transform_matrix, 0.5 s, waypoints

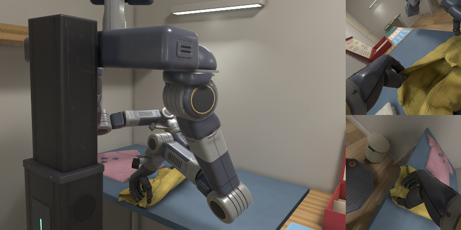R 242 84 20, 11 -16 -98, -3 99 -17, 36, tips 15 21 124, 21 72 125, 3 72 125, -12 73 121, -28 75 109. L 497 94 87, -4 -19 -98, 20 96 -20, 0, tips 14 -48 120, 19 -60 126, 3 -57 125, -13 -52 122, -28 -54 109. Base. Camera -479 -601 484, 78 61 -16, 62 -78 4
right matrix: -0.993 -0.032 0.112 0.242 -0.051 0.985 -0.165 0.084 -0.105 -0.169 -0.980 0.020; gripper: 0.036; thumb: 0.015 0.021 0.124; index: 0.021 0.072 0.125; middle: 0.003 0.072 0.125; ring: -0.012 0.073 0.121; little: -0.028 0.075 0.109
left matrix: -0.979 0.202 -0.039 0.497 0.205 0.959 -0.194 0.094 -0.002 -0.198 -0.980 0.087; gripper: 0.000; thumb: 0.014 -0.048 0.120; index: 0.019 -0.060 0.126; middle: 0.003 -0.057 0.125; ring: -0.013 -0.052 0.122; little: -0.028 -0.054 0.109
base: 0.000 0.000 0.000

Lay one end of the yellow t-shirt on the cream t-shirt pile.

right matrix: -0.993 -0.034 0.111 0.243 -0.053 0.983 -0.174 0.083 -0.103 -0.179 -0.978 0.017; gripper: 0.037; index: 0.022 0.072 0.126; middle: 0.004 0.074 0.126
left matrix: -0.991 0.129 -0.031 0.501 0.132 0.962 -0.237 0.102 -0.001 -0.239 -0.971 0.097; thumb: 0.019 -0.070 0.108; index: 0.020 -0.038 0.117; middle: 0.004 -0.047 0.120; little: -0.028 -0.055 0.109
